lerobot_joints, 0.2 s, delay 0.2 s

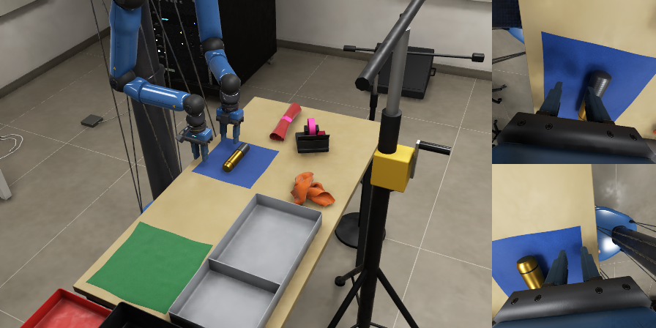R joints 2 -26 116 0 -91 -92, 273 -223 48, 0 0 -100, -100 0 0, 27. L joints -48 2 94 7 -89 -42, 328 -95 63, 0 -17 -99, 100 0 0, 44. Torso joints 844. Base. Camera 1190 -1476 1165, -40 69 -60, 89 46 -6
{"right_j1.pos": 2.0, "right_j2.pos": -25.8, "right_j3.pos": 116.4, "right_j4.pos": -0.2, "right_j5.pos": -90.8, "right_j6.pos": -91.8, "right_grip.pos": 29, "left_j1.pos": -47.8, "left_j2.pos": 1.8, "left_j3.pos": 94.1, "left_j4.pos": 6.5, "left_j5.pos": -88.5, "left_j6.pos": -41.9, "left_grip.pos": 47, "t1.pos": 844.3, "forward.pos": 0.0, "left.pos": 0.0, "turn_left.pos": 0.0}

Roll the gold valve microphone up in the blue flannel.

{"right_j1.pos": 1.7, "right_j2.pos": -25.5, "right_j3.pos": 114.4, "right_j4.pos": -0.2, "right_j5.pos": -89.1, "right_j6.pos": -91.5, "right_grip.pos": 29, "left_j1.pos": -53.9, "left_j2.pos": -1.7, "left_j3.pos": 95.9, "left_j4.pos": 0.9, "left_j5.pos": -92.8, "left_j6.pos": -35.9, "left_grip.pos": 33, "t1.pos": 844.2, "forward.pos": 0.0, "left.pos": 0.0, "turn_left.pos": 0.0}
